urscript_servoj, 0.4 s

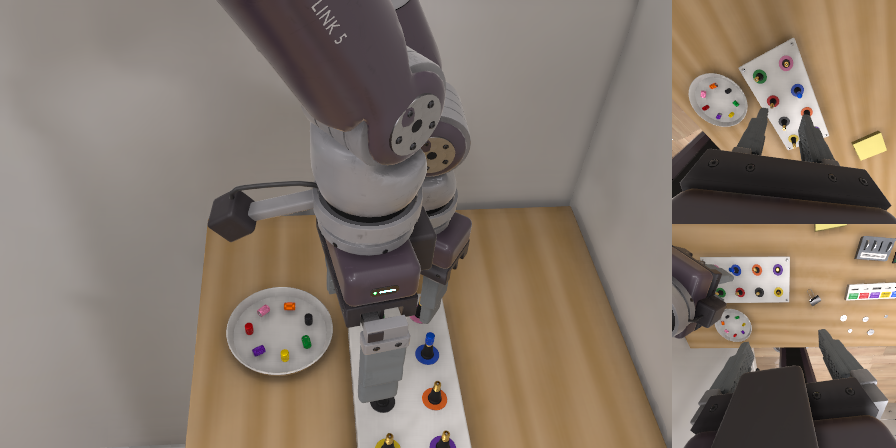R joints -27 27 31 91 0 31 27, 414 -10 258, 0 0 -100, 0 -100 0, 94. L joints -11 59 18 79 0 24 -125, 499 107 130, 1 0 -100, 70 -72 1, 44. Torso joints 879. Camera 318 -321 718, 16 67 -72, 97 -23 0
servoj([-0.4708, 0.4760, 0.5414, 1.5860, -0.0005, 0.5393, 0.4716]) # right
rq_move(0) # right
servoj([-0.1871, 1.0294, 0.3108, 1.3736, -0.0025, 0.4180, -2.1815]) # left
rq_move(135) # left
set_torso([0.879])

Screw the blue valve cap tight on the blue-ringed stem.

servoj([-0.4704, 0.4772, 0.5411, 1.5846, -0.0010, 0.5393, 0.4716]) # right
servoj([-0.1863, 0.9117, 0.3594, 1.5069, -0.0018, 0.3628, -2.1825]) # left
